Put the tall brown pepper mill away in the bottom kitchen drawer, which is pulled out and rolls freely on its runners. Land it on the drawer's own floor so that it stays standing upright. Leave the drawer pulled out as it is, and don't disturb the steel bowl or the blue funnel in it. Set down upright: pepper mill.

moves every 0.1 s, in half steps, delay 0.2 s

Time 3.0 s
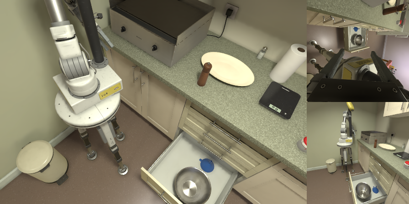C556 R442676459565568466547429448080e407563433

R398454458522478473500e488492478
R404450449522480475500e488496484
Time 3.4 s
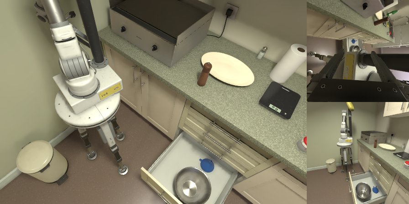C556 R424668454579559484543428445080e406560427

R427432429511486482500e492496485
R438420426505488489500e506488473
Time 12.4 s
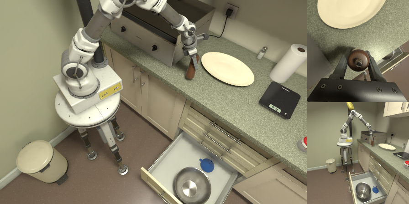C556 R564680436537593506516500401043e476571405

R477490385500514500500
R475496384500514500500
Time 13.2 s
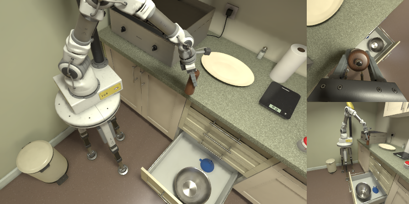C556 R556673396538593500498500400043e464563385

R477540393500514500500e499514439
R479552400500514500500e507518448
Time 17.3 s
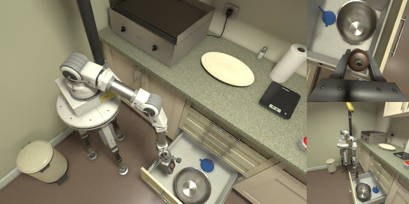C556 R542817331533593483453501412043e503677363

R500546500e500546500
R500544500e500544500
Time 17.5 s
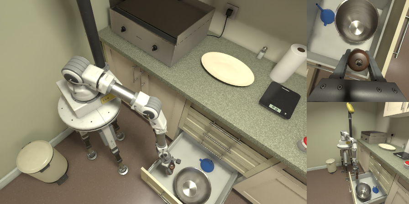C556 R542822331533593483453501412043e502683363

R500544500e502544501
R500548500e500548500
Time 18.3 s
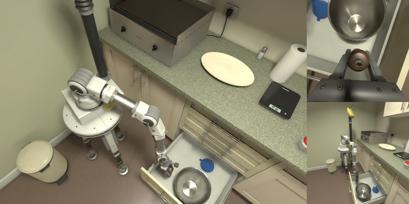C556 R542840331533593483453501412043e502701363

R500546500e500546500
R500542500e502542501
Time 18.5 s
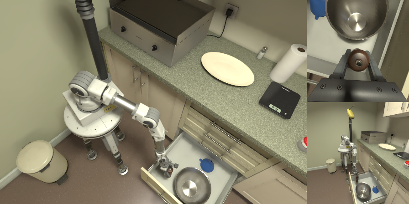C556 R542845331533593483453501412043e502705363

R500542500e500542500
R500540500e502540501
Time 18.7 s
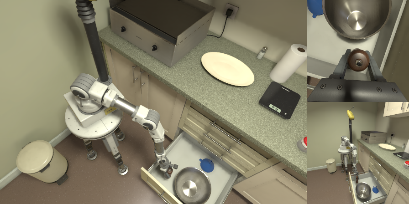C556 R542849331533593483453501412043e502710363

R500546500e500546500
R500544500e502544501
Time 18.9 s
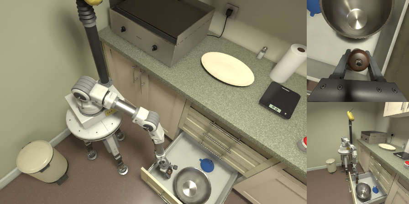C556 R542854331533593483453501412043e502714363

R500548500e500548500
R500544500e502544501
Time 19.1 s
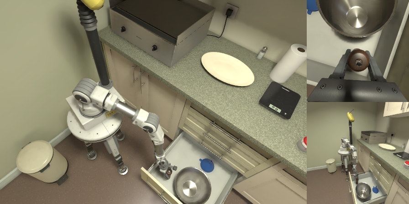C556 R542858331533593483453501412043e502718363

R500538500e504538501
R500528500e506526502
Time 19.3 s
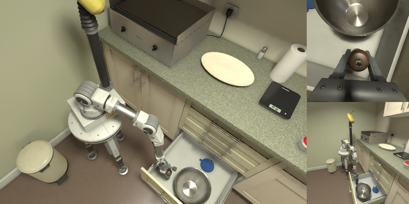C556 R542863331533593483453501412043e502723363

R500516500
hold
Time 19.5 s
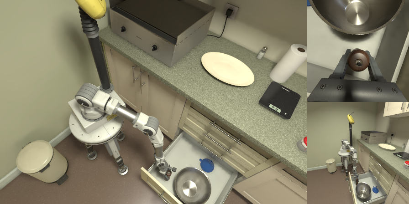C556 R542866331533593483453501412043e503727363

hold
hold
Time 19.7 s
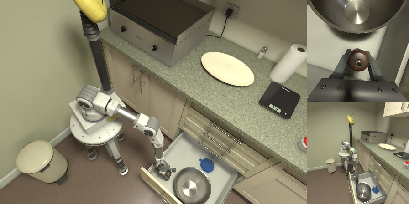C556 R542869331533593483453500412043e503729364

hold
hold
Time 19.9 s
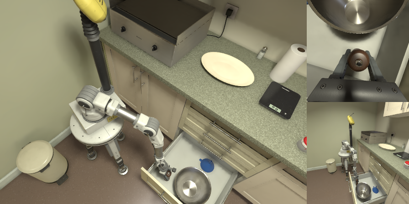C556 R542869331533593483453501412043e503729364

R500502500
R500506500
R500510500
R498512499
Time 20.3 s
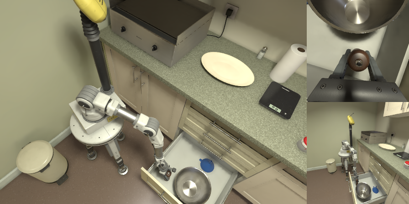C556 R542869331533593483453501412043e503729364

R498514499
R500514500
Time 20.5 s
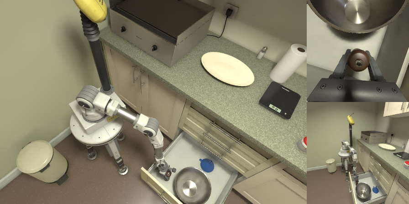C556 R542870331533593483453501412043e503730363

R500500500
hold
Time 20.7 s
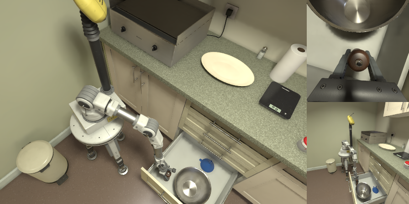C556 R542871331533593483453501412043e502731363

hold
hold
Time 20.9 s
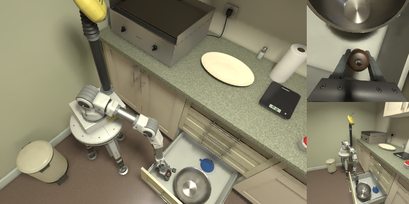C556 R542871331533593483453500412043e502731364

hold
hold
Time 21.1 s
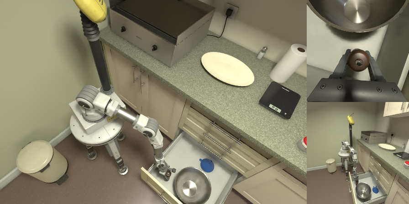C556 R542871331533593483453501412043e502731363

R500500500500500500537
hold
hold
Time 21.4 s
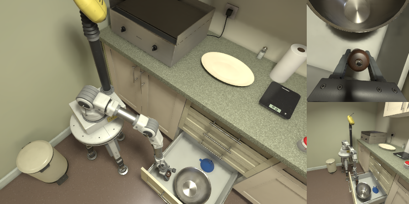C556 R542871331533593483453501412044e502731363

hold
hold
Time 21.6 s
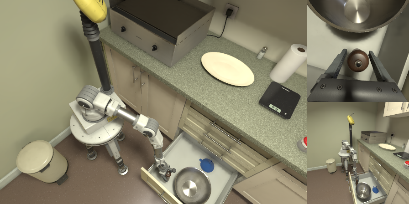C556 R542871331533593483453500412073e502731363

hold
hold
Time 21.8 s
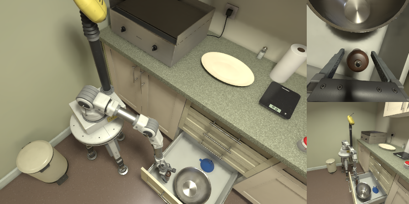C556 R542871331533593483453501412080e502731363

R500484500
R500462500
R502436501
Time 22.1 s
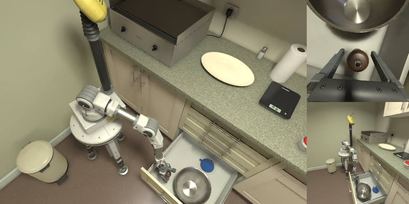C556 R542871331533593483453501412080e502731363

R499422502
R498410501
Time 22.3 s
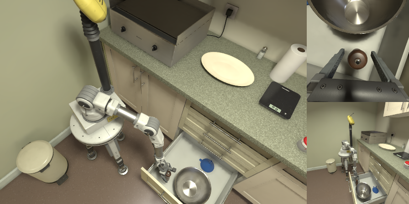C556 R542866331533593483453500412080e503728364

R493404502
R490402505
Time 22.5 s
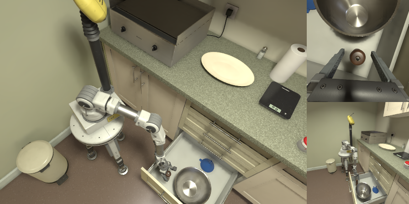C556 R542858331533593483453501412080e506720365

R487404509
R485412510e499408502
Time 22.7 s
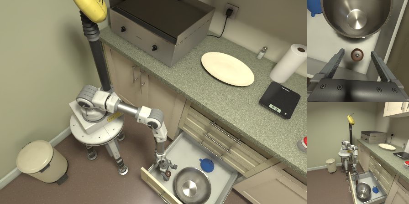C556 R541851331534593483453501412080e508711366

R485424508e496420501
R486442506
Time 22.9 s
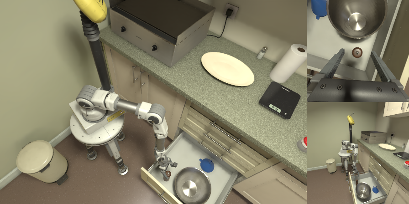C556 R540841332534593483453501412080e509701367

R490458505
R493478504
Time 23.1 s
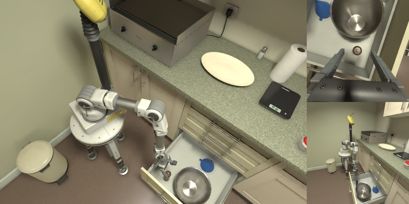C556 R538832333533593483453500412080e508693367

hold
hold
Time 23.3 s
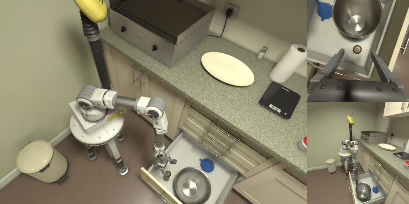C556 R537828333533593483453501412080e508688368

hold
hold
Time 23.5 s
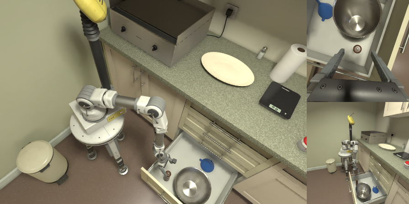C556 R537828334533593483453501412080e508687368

hold
hold
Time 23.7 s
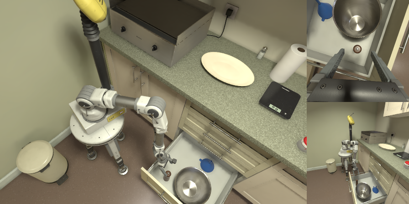C556 R537828334533593483453501412080e508687368

hold
hold
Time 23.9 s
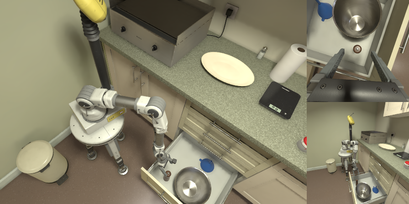C556 R537828334533593483453501412080e508687368

hold
hold
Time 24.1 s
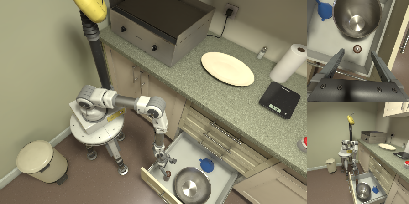C556 R537828334533593483453501412080e508687368

done
